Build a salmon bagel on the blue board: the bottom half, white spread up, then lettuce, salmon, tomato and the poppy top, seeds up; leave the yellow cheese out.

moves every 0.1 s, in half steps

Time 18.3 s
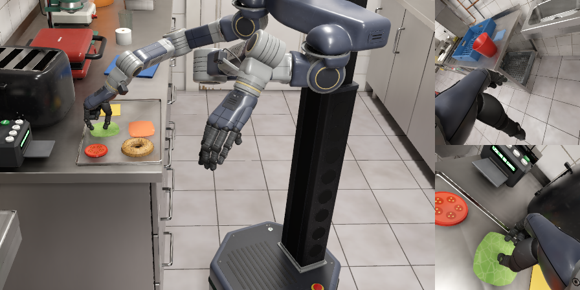C532 R403712614500600500402500480015t515526625i515568625m506544575r490540566l478539559e464667690 L501651486500600500565500576096t515512623i521394624m504394625r487393622l472396602e494635565

R502506499
hold
Rt501508500i504496500
Rt502516499i505492500
hold
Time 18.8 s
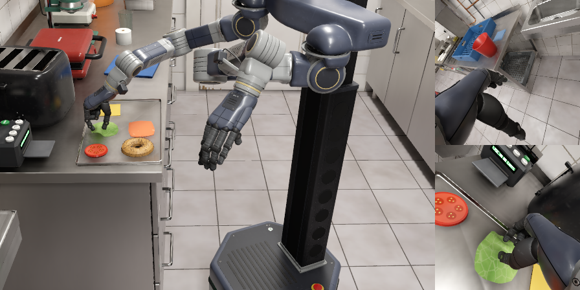C532 R403712614500600500402500480006t515533625i519563626m506544575r490540566l478539559e464667690 L501651486500600500565500576096t515512623i521394624m504394625r487393622l472396602e494635565

Ri503491500
Ri501490499
hold
hold
hold
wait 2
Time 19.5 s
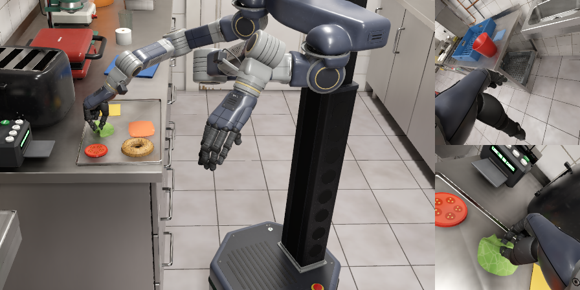C532 R403712614500600500402499481000t516540624i521556626m506544575r490540566l478539559e464667690 L501651486500600500565500576096t515512623i521394624m504394625r487393622l472396602e494635565

R506492500
R506476500
R503450503
R502432508e489468505
R504432513e490464509
